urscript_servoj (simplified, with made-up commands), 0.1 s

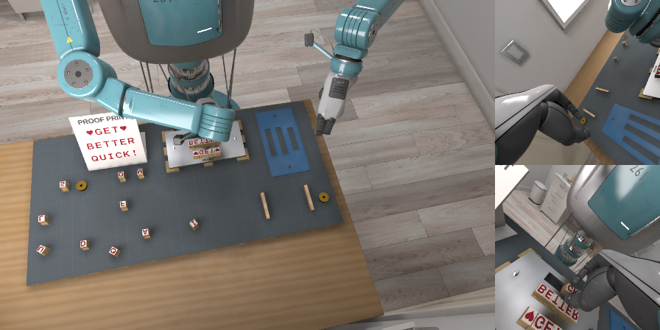R joints 70 1 -80 68 96 -102 -109, 367 10 57, -2 -1 -100, -100 4 2, 11, tips 16 28 124, 16 65 125, 7 44 68. L joints 66 67 -59 121 63 -63 29, 485 262 184, 0 0 -100, -92 40 0, 11, tips 15 -28 125, 15 -65 126, 6 -43 74. Torso joints 295. Base. Camera 868 -30 876, -41 14 -90, 22 97 5
right: servoj([1.2187, 0.0199, -1.3997, 1.1878, 1.6840, -1.7837, -1.9055])
right: rq_move(225)
right: set_thumb([0.016, 0.028, 0.124])
right: set_index([0.016, 0.065, 0.125])
right: set_middle([0.007, 0.044, 0.068])
left: servoj([1.1438, 1.1773, -1.0306, 2.1039, 1.1056, -1.1052, 0.5045])
left: rq_move(227)
left: set_thumb([0.015, -0.028, 0.125])
left: set_index([0.015, -0.065, 0.126])
left: set_middle([0.006, -0.043, 0.074])
set_torso([0.295])
set_base([0.000, 0.000, 0.0000])

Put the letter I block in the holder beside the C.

right: servoj([1.2798, 0.0406, -1.4366, 1.2235, 1.7661, -1.7664, -1.8745])
right: rq_move(224)
right: set_thumb([0.015, 0.028, 0.124])
right: set_index([0.016, 0.064, 0.125])
right: set_middle([0.007, 0.044, 0.070])
left: servoj([1.1391, 1.0310, -1.0618, 2.0782, 0.9507, -1.1834, 0.7116])
left: set_thumb([0.015, -0.029, 0.125])
set_torso([0.296])
